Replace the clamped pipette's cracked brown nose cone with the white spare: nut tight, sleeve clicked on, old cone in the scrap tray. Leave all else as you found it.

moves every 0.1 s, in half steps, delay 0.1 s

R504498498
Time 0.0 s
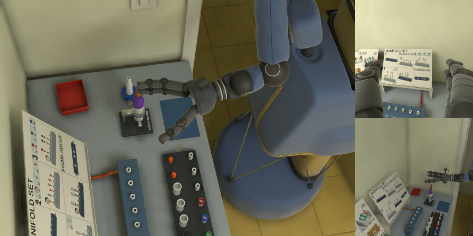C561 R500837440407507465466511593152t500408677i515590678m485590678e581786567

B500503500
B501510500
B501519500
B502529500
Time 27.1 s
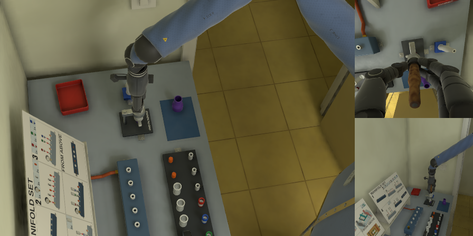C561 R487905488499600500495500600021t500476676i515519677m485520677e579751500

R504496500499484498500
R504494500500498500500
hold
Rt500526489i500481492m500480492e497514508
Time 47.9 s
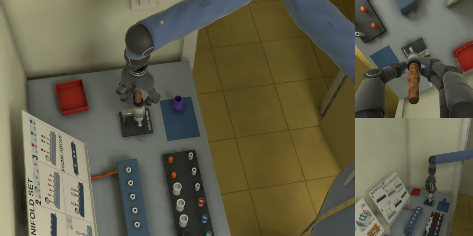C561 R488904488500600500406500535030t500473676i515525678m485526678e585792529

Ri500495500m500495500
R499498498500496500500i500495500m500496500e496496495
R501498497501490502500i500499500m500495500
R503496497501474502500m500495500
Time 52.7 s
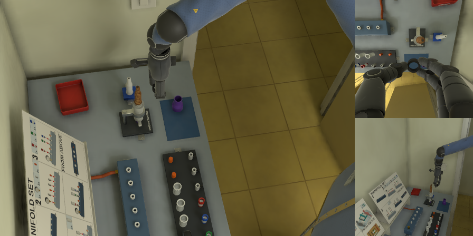C561 R506879485499600500491500600021t500475675i515519678m485517677e602749522

R572570481499518498500i500475489m500480492
R561580486499516498500e508566546
R547588489500512500500e500586548
R536592494500508500500
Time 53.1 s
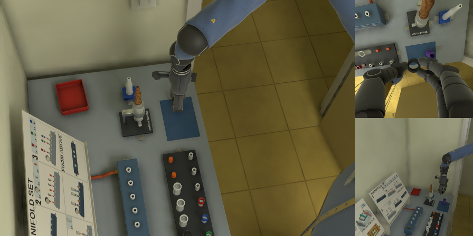C561 R521894482500600500505500600021t500475675i515519678m485517677e606759531

R522596495
R510598494500502500500
R504598494
R501592497
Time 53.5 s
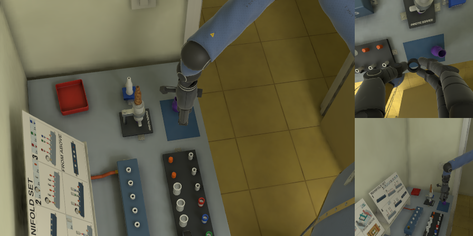C561 R527915481500600500509500600021t500475675i515519678m485517677e603775536

R502574499e480550504
R504554498e486536502
R501528497
R501508497
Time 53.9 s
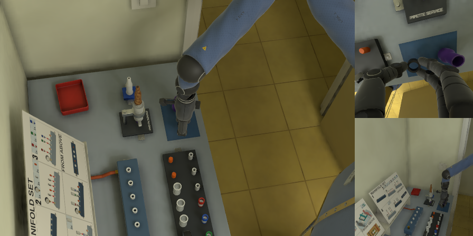C561 R527932481501600500509500600021t500475675i515519678m485517677e598785537

hold
hold
R499510498e503534512
R499524498e503556518
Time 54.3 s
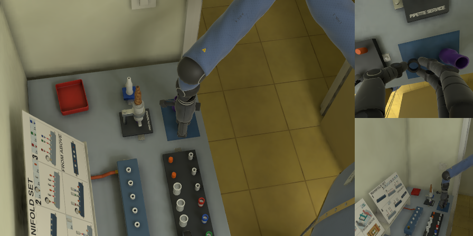C561 R527933481500600500509500600021t500475675i515519678m485517677e597786537

R502532499e498552512
R501528497
R500514496
Ri500477491m500480491
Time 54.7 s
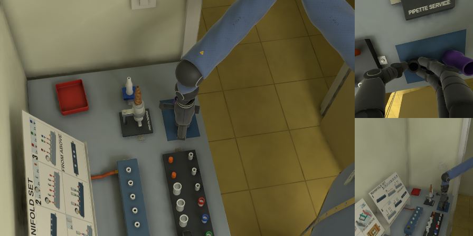C561 R527939481500600500509500600021t500475675i515519677m485517677e597794539

hold
hold
R501502497t500514495i500488496m500489496
R501498497t500500501i500499500m500499500
Rt500499500i500501500m500502500
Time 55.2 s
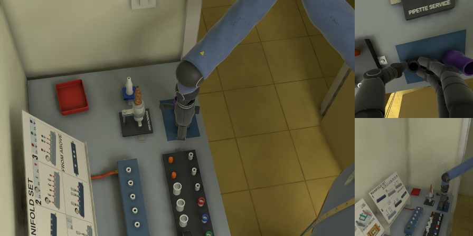C561 R527939481500600500509500600022t500474675i515519677m485517677e597795539

Rt500498500i500503500m500503500
Rt500497500i500504500m500503500
R501494497t500494500i500510500m500510500
R501476497t500492501i500511501m500512501
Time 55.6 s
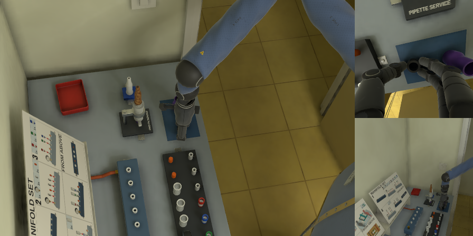C561 R527939481500600500509500600028t500471676i515522677m485521677e597794539

R498452496502502504500t500495501
R494426496503504512500t500501500i500502500m500503500
R490410496506506519500t500503500
R484410493507508527500i500499500e545454514
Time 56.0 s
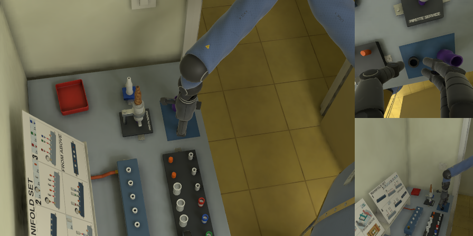C561 R526928481494600501511499599042t500466676i515531678m485531678e601789541

R478420494509510531500e543460515
R476430495507512534500e538472513
R476432495508512536500
R478432494510510535500
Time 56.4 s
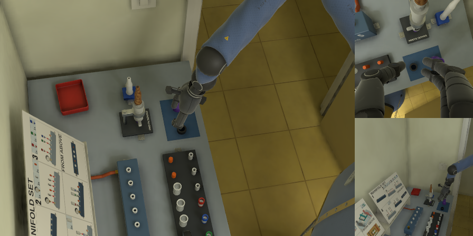C561 R520911481472596508520497598040t500468676i515531678m485530678e609780543

R478432494510510535500
R478434494508510536500
R476436495508512536500e513482501
R472438494510512535500
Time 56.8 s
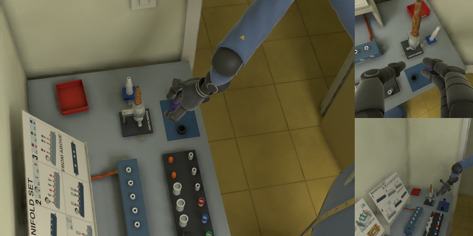C561 R515897481449585517528497596040t500468676i515531678m485530678e614775544

R464444496510510535500
R453460502509510533500
R444478510508510529500
R447500513506506519500
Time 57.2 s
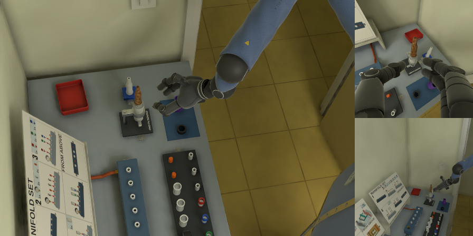C561 R505886481433569527536499593040t500468676i515531678m485530678e612772541

R460516512505502511500e486530503
R479512507
R496504500501500502500
hold
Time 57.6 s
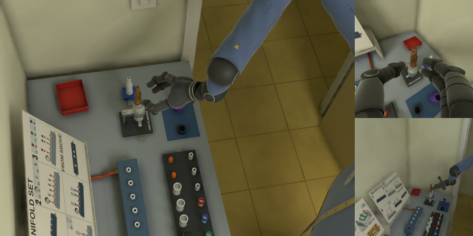C561 R498888484429564530538500592040t500468676i515531678m485530678e607776540

hold
hold
R499500498
R497500499t500503500i500496500m500496500
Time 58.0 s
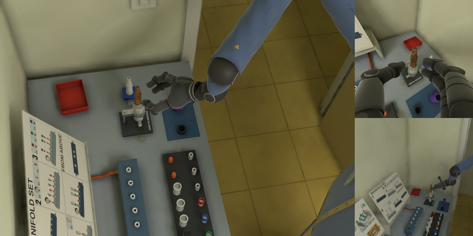C561 R498888484429563530538500592040t500468676i515531678m485530678e607776540

R486510503t500504500i500495500
R473520509t500504500i500495500m500496500
R470524510t500504500i500495500m500496500
R473520507t500504500i500495500m500496500
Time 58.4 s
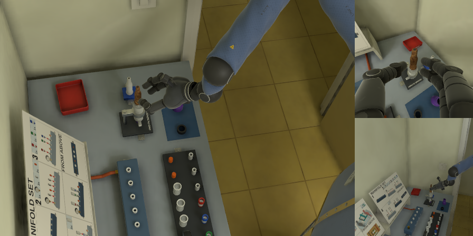C561 R494892486429564530538500592031t500472676i515526678m485526678e606779541

R480516504t500504500i500495500m500496500
R484512502t500504500i500495500m500496500
R490508502t500504500i500495500m500496500
R492506501t500504500i500495500m500496500
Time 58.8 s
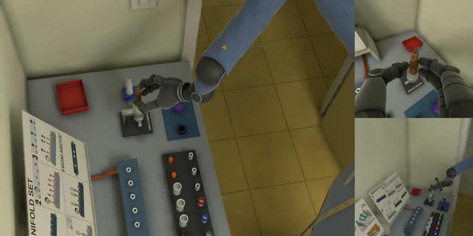C561 R490896488429564530538500592021t500477676i515520678m485521678e605783541

Rt500499500i500495500m500496500
Ri500500499m500496500
Rt500502499i500498499m500499500
Rt500508498i500496499m500498499
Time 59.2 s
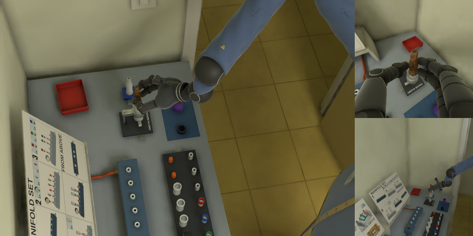C561 R489896488429563530538500592018t500477676i515517678m485518678e605784541

Rt500512497i500492498m500495498
R500492496t500512496i500491497m500493497
R500472496i500490496m500492497
R501448497e515470500
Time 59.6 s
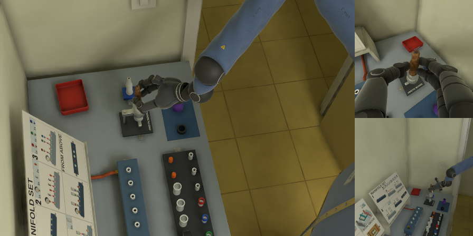C561 R489896488429563530538500592015t500480676i515517678m485518678e605784541

R501420497e523452497
R497406499496504502500i500491497e524448495
R474422506474526506500
R448450515453550511500
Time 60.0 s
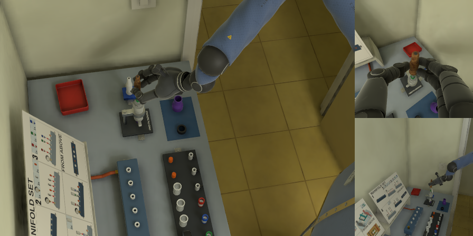C561 R488879488429563530541503591014t500480676i515516678m485518678e608774540

R425488522438566517500
R417512525431574522500
R418526527431580522500e446558485
R420524527434582523500e444558480
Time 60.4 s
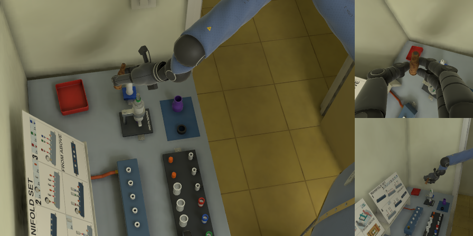C561 R472879494436570532574546549014t500480676i515516678m485518678e602779538

R419522523435582525500e441566477
R419524523437584526500e443572476
R417526525440586527500e439568469
R417530525442586526500
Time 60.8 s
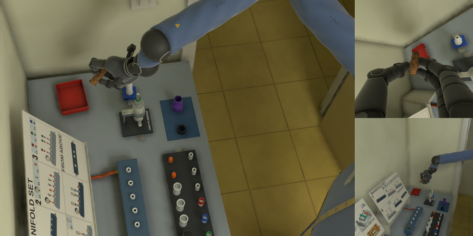C561 R455885500444576534572565473014t500480676i515516678m485518678e590791533

R421536524444588527500
R426542524445590529500
R431556522447590528500
R435566520449590530500
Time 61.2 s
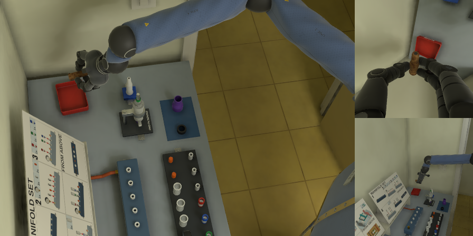C561 R438894506452581535521549415014t500480676i515516678m485518678e577806524

R443582515456586529500
R455590512460580529500
R471594508468568526500e473586461
R484590504474556521500e483576470
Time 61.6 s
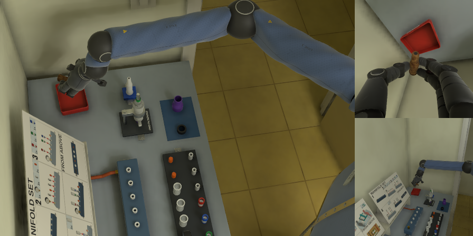C561 R427912510458584535458516411014t500480676i515516678m485518678e567825514

R493570499483538518500
R497550499490524513500
R502524499494512507500
R501508497
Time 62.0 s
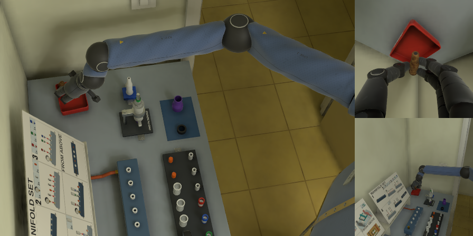C561 R425927511459584536435501424014t500480676i515516678m485518678e565837510

hold
hold
hold
R502510499
R503524501
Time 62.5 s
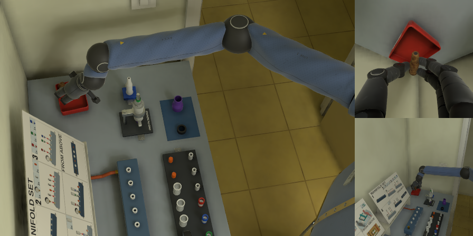C561 R425927511459584535435500424014t500480676i515516678m485518678e565839510

R504530500
R503528501
R503528501
R504526500
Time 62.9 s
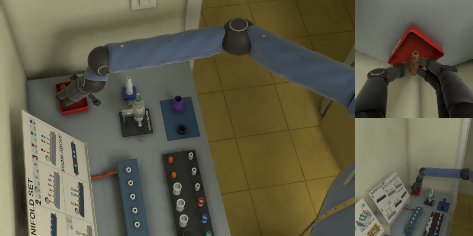C561 R426933512459584535435500424014t500480676i515516678m485518678e565842510

R504514498
hold
hold
Rt500505498i500496499m500496499
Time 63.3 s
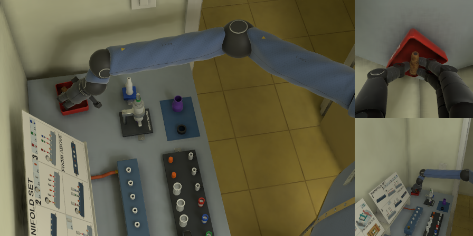C561 R426937512459584535435500424014t500480676i515516678m485518678e566844510

R501498497t500499500i500499500m500499500
Rt500499500i500502500m500502500
Rt500498500i500503500m500503500
Rt500497500i500505500m500504500
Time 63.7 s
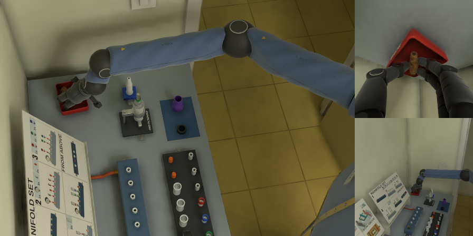C561 R426937512459584535435500424018t500478676i515516677m485519678e566844510

R501492497t500492500i500512501m500508500
R501472497t500489500i500518501m500510500
R504448498502498499500t500493500i500514501m500509500
R513424499507484491500i500505500e496454506
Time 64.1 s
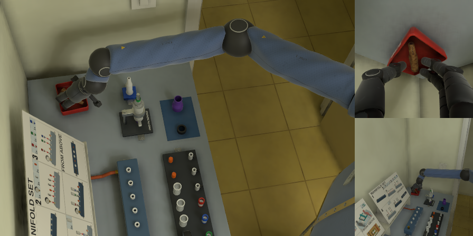C561 R426934512458584535435500424038t500468677i515530678m485528678e566843510

R526414500511466480500e498434512
R542424502517442467500
R554446506523422456500i500499500
R562466509524410453500
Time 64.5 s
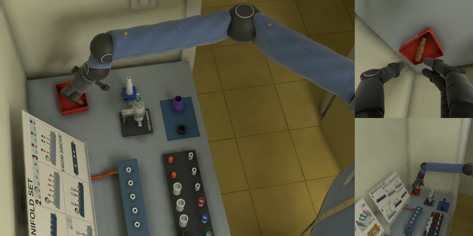C561 R433919513462587531464517408042t500467677i515533678m485532678e568831515

R561478507520408455500
R563482506518406456500
R562482505517404458500e511448511
R562482505514402462500
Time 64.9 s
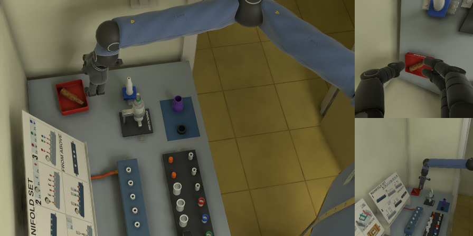C561 R446914514472593523536533413042t500467677i515532678m485532678e572819520

R561480507511402463500
R561482507505402465500e511448506
R559482506504402468500e508432499
R557482507502404473500e509424496
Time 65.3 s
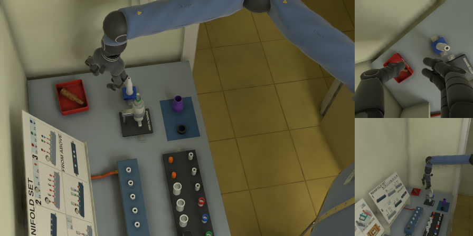C561 R459912516483598514591521463042t500467677i515532678m485532678e577807524

R559484506500404474500e508436494
R557490507497402477500e507456497
R552498505496402480500
R544510506495404483500
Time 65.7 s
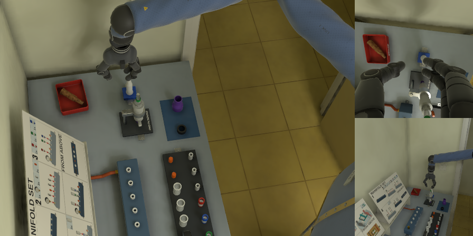C561 R471910517493600506594505533042t500467677i515532678m485532678e580792525

R536520503495408487500
R526526500496424491500e494508496
R514526498498444494500e492518497
R508520499499466498500
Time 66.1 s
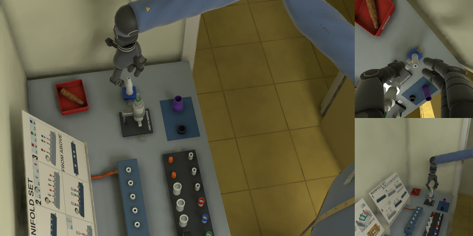C561 R478915518500600501558500581042t500467677i515532678m485532678e581789525

R504508498500486500500
hold
R500498496500500500500
hold
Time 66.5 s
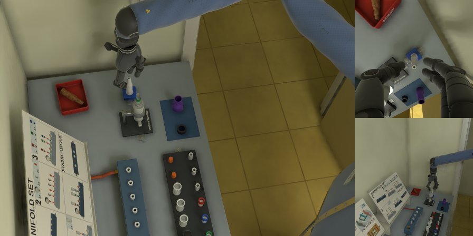C561 R478917518500600500549500587042t500467677i515532678m485532678e581791525

hold
R502516499t500501500i500498500m500499500
R502534499t500505500i500495500m500496500
R502540499i500495500
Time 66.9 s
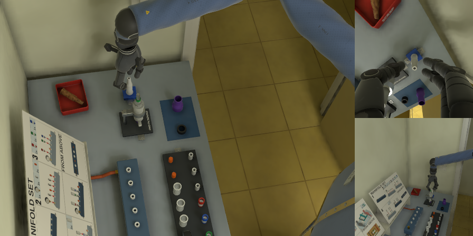C561 R478920518500600500549500587041t500468677i515531678m485531678e581791525

R500534500t500505500i500495500m500496500
R500530500t500505500i500495500m500496500
R502528499t500505500i500495500m500496500
R502522499t500505500i500495500m500496500
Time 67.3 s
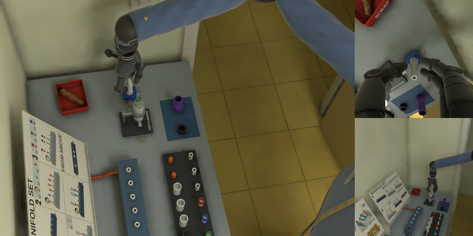C561 R478928519500600500549500587028t500474676i515525678m485526678e579797525

R501516497t500505500i500495500m500496500
R501510497t500505500i500495500m500496500
R501506497t500505500i500495500m500496500
Rt500499500i500495500m500496500
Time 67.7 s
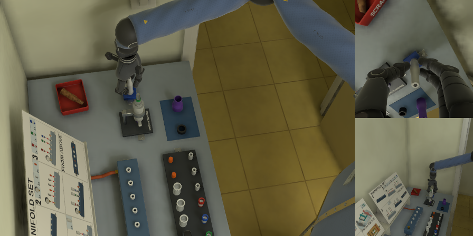C561 R478931519500600500549500587017t500480677i515519678m485521678e579800525

Rt500499500i500495500m500496500
Ri500495500m500496500
Ri500495500m500495500
R501494497i500495500m500501500
R501474497t500504499i500498499m500499499
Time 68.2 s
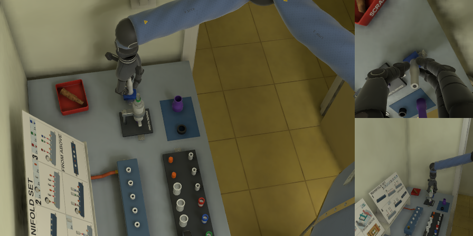C561 R478932519500600500549500587013t500479677i515513678m485517678e579800525

R503450497t500510496i500495497m500494497
R503422492t500512495i500494496m500492497
R505406485500498500500t500510496
R507402471502496499500i500493498m500491498
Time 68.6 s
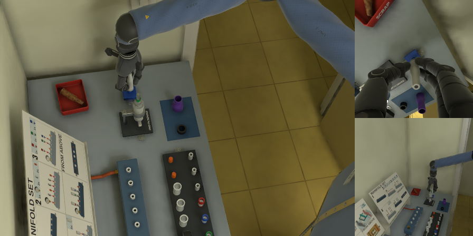C561 R478923519500600500549500587010t500482676i515511677m485517678e581794526

R511404459503494497500t500511496i500493497m500490497
R514406451503492497500t500512496i500491497m500489496
R515406448501490497500t500513495
R516410446501492497500m500488495
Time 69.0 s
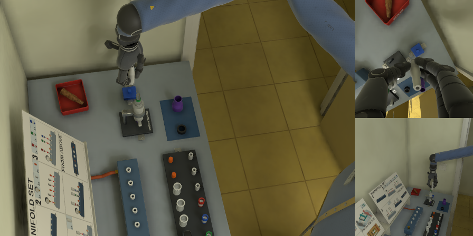C561 R480903511500600502545498589009t500482676i515510677m485517678e584781524

R519416440501492497500e501446476
R520434429501494497500
R522454422501496497500
R520480433501496497500e491474478
